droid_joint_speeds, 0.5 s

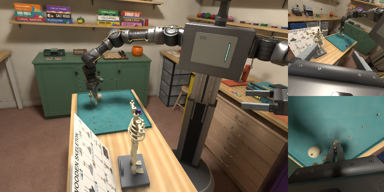R joints 58 80 -100 61 -55 23 148, 279 -719 107, -5 16 -99, 96 28 0, 7. L joints 86 56 -87 97 -30 52 -116, 526 183 468, -13 -95 -28, -99 13 0, 110. Torso joints 874. Base. Camera 1179 77 726, -81 -36 -45, -44 89 8

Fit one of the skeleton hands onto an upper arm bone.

[0.16, -0.03, 0.10, 0.65, -0.14, -0.51, -0.04, 1.00, 0.00, 0.00, 0.00, 0.01, 0.00, 0.00, 0.00, 0.00, 0.001, 0.000, 0.000, 0.000]
